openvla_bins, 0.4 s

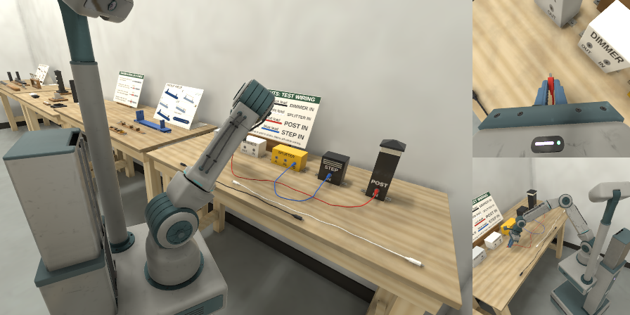R -24 -50 1173, -17 59 79, 96 -6 26, 12. Base. Camera 519, 5 -91 -41

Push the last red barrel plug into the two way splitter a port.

174 135 115 124 182 152 1 128 128 128
